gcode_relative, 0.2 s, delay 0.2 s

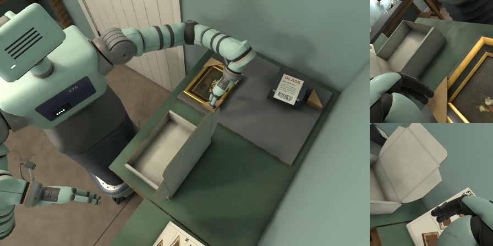R 444 -125 176, 24 24 -94, 66 67 34, 81, tips 13 -10 103, 18 89 104, 3 90 105. L 402 442 57, -1 11 -99, -13 99 11, 68, tips 13 1 104, 17 -80 105, 3 -79 105. Base. Camera 752 43 925, -37 24 -90, 63 77 -5

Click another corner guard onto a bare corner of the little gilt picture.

T1 G91 G1 X0.0 Y-0.5 Z0.0
T2 G91 G1 X-0.2 Y-1.0 Z-7.6 A0.3 B-0.1 C0.0 S68.1
